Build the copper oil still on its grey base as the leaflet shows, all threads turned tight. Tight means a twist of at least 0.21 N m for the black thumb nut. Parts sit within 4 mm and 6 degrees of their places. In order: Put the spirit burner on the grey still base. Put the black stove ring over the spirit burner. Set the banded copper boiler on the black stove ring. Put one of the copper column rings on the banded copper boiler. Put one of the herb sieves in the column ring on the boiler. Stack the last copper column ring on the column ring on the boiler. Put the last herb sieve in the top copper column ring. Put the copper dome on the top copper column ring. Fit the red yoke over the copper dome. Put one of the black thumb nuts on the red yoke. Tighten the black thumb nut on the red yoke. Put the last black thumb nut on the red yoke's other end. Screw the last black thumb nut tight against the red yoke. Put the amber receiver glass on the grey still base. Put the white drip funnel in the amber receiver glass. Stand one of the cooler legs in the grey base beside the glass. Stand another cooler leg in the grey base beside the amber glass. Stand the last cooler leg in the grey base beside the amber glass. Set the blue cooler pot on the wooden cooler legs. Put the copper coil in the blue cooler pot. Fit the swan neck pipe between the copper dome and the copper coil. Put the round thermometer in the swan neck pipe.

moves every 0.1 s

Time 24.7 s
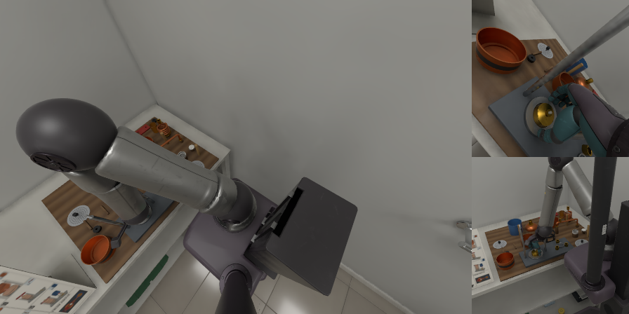C559 R395681287502600509405499533064t515508624i521586626m503586625r487586622l472589609e446545284

R502471499
hold
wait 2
R501499500
hold
R501498500t500496500i500504500m501504500r500504500l500504499
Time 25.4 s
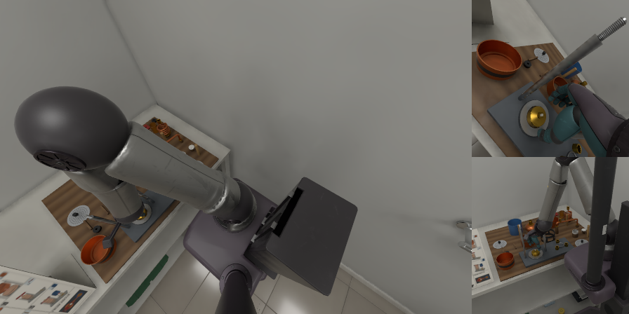C559 R395674287502600509405499532064t515508624i521586626m503586625r487586622l473589609e452540282

R501481501501500500500t500484500i500515500m501516500r500513500l500511495
R501459501t500476496i500526494m500525497r500521497l499522488
R501442501t500477493i500523492m500524494r500523494l500519489
R501436499t500485493r500517494l499513492
R501438499499500501500
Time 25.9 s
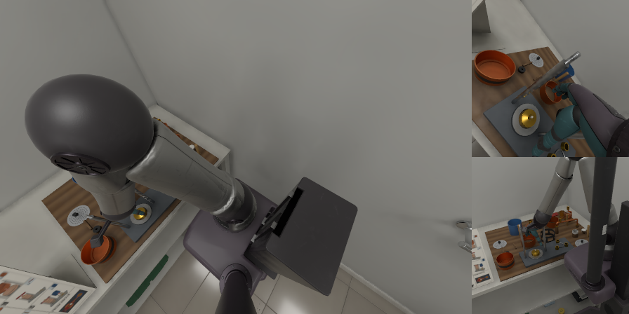C559 R395660287502599510406499533096t515480619i521615619m504615621r487613617l473608600e467533277

R500436501499501501500
R500430505499503500500l499504497
R500426514499505500500
R498426529498507499500t500501500l500502498
R496436547498508499500t500501500
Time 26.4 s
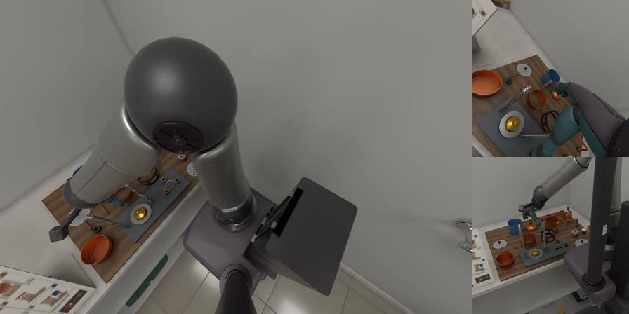C559 R394633291501600509407498537096t515477617i521616618m504616620r487616615l472613596e490528280

R492453566498509499500
R490475579498509500500
R489501585498510500500
R490525583499510500500
R492548572499510500500
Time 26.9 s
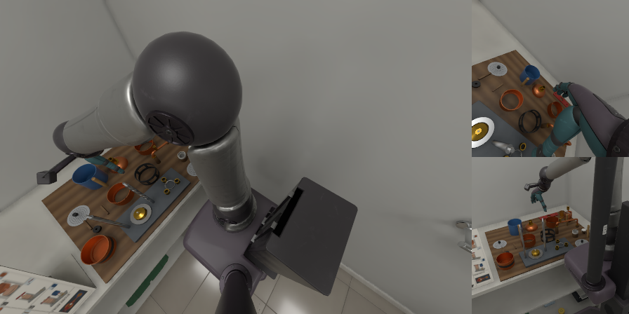C559 R390624318503600506413500549096t515478618i521616618m504616620r487616615l472613595e487528283

R494566558499510501500
R497580538499509501500
R499588522500507501500
R501591509
R501587502
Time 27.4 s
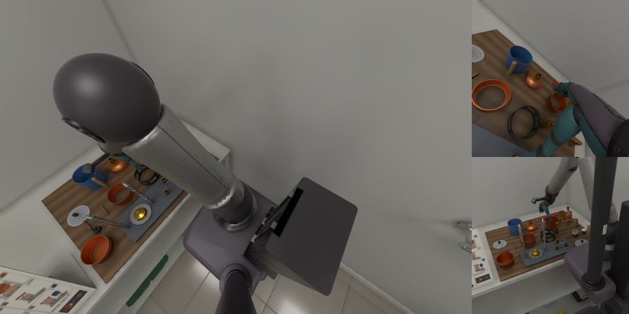C559 R388654334503600504419500558096t515478618i521616618m504616620r487617615l472613595e460536287

R502575500
R502557500
R502535500
hold
hold
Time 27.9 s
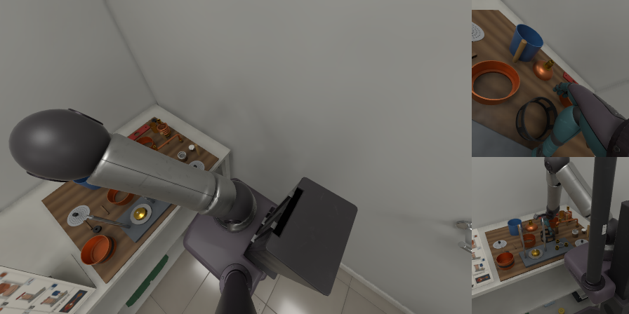C559 R388675334503600504419500559096t515478618i521616618m504616620r487617615l472613595e441549281

hold
hold
R502513500499500500500t500502501i500495503m500496502r500498502l500497503
R503524500t500511506i500487507m500488506r500489506l500490508
R503526500t500511506i500486506m500488505r500489506
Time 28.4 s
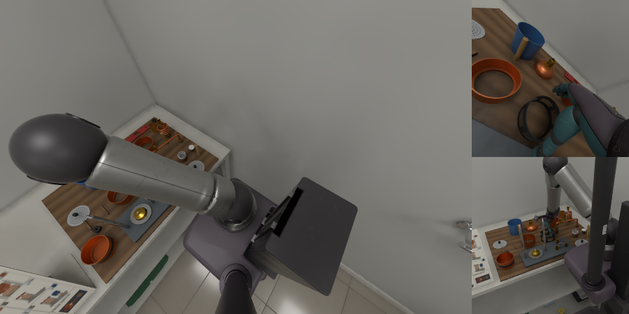C559 R388678334503600504419500559096t515481620i521611622m504611622r487613618l472610599e438552281

R502518500t500511505i500486504m500489503r500488503l500490506
R502507500t500512502i500491501m500490501r500490501l500492504
R503502500t500501500i500503499m500495500r500495500
Ri500502499m499500500r500496500
Rt500509503i500496502m500497501
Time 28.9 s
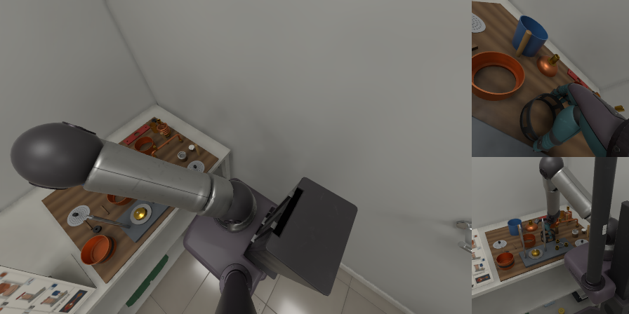C559 R389683334503600504419500559096t515488623i521604625m504601625r487599621l472597606e435555281

R502499500t500522504i500489503m500493500
Rt500531504i500485503m501490500
Ri500485503
Rt500531504i499481503m500486500r500496500l501497502
hold
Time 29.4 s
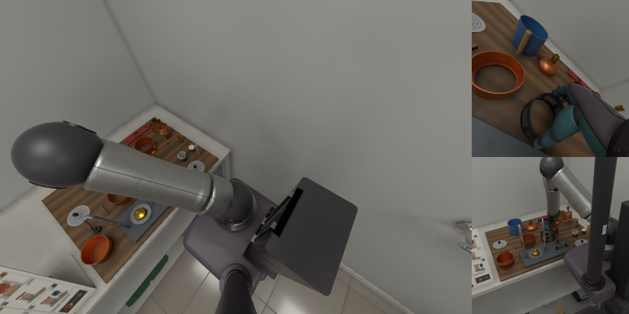C559 R389683334503600504419501559095t515491624i521602625m504601625r487597621l472597606e435555281

Rr500495501
R501498500
R501489500
R501476500
R501458500
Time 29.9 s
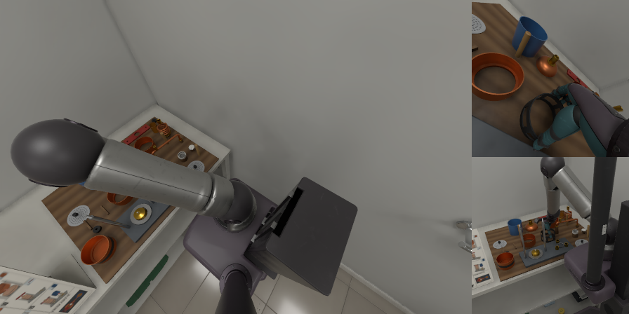C559 R389680334503600504419501559095t515490624i521600626m504600625r487595622l473594607e437553282

R501443500
R501431500
R501425501
R501422500
R501421501
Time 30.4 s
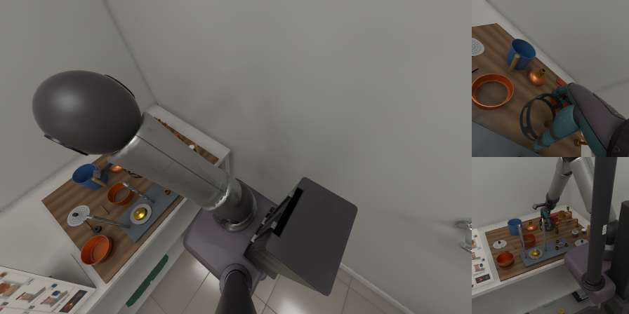C559 R389656334503600504419500559095t515490624i521600626m504600625r487595622l473594607e459537286

R501420500
R500421499t499533504i499484502m501488500r501498500
R496425491500497500500
R489435482500495500500
R479464469500493500500
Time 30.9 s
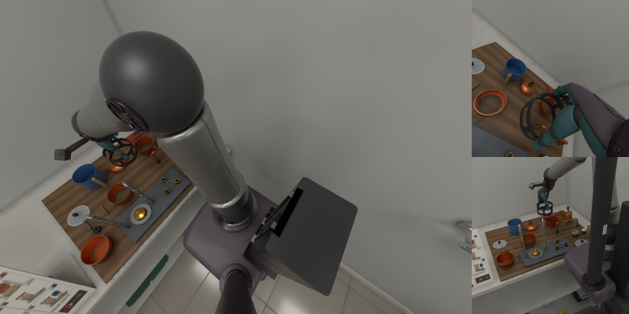C559 R387627332503600504418500557095t515490624i521600625m504600625r488595622l473594607e480530287

R472496458500493500500
R469525451500492500500
R471541449500492500500
R480549449500492500500
R491553449499492500500
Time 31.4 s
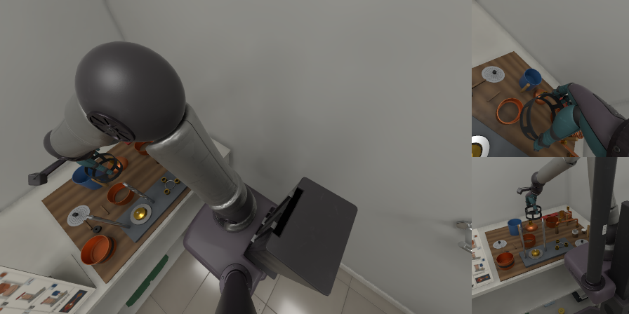C559 R376633315503600505413500549095t515490624i521600625m504600625r488595622l473594607e472532285

R506555450499492500500
R518554452500492500500
R527550457500493500500
R533545461500493500500
R537541465499494500500
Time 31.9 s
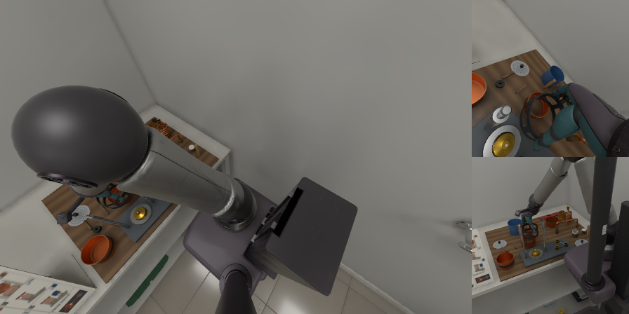C559 R381654297503600505408501539095t515490624i521600625m504600625r488595622l473594607e463535272

R538539467499494500500
R537538470500494500500
R528539478500495500500
R518537486501496500500
R509527494
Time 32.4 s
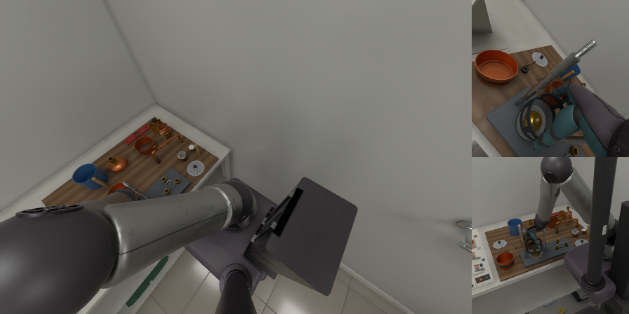C559 R393670287503600504405501532095t515490624i521600625m504600625r488595622l473594607e457546245

hold
R502505500
hold
hold
hold
hold
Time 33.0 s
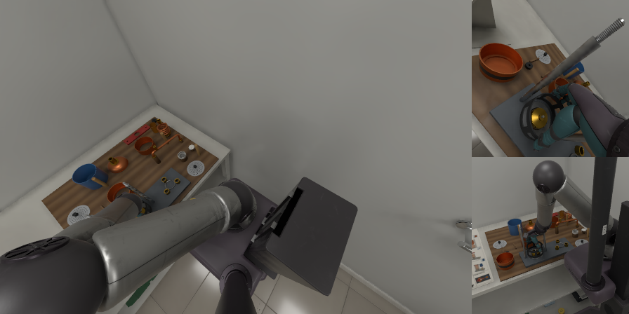C559 R394674286503600505405501532095t515490624i521600625m504600625r488595622l473594607e455550240

hold
hold
R501499500500500501500
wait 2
R501501501501500499500
R501503502501500498500
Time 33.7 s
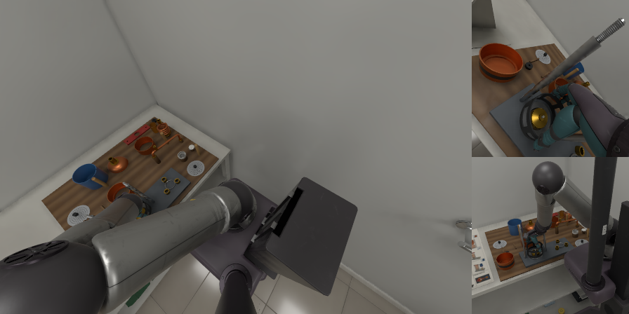C559 R394674286503600505405501532095t515490624i521600625m504600625r488595622l473594607e455551239

R500505502
R500506502501500499500
R500506501
R501507501
R501507500
